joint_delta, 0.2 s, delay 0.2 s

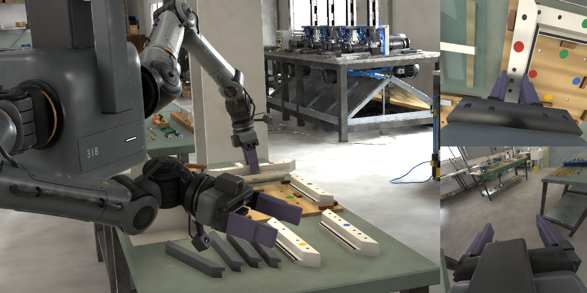R joints 90 60 -119 137 37 -73 68, 536 -202 257, 97 0 -26, 0 -100 0, 94. L joints 32 128 -99 94 -18 25 -64, 43 779 90, 13 11 -98, 66 -75 0, 29. Torso joints 449. Base. Camera 896 -1079 575, -45 87 -20, 89 45 -6

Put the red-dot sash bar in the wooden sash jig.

R501499499500501499500500 L503494492498505493499471 B500500500
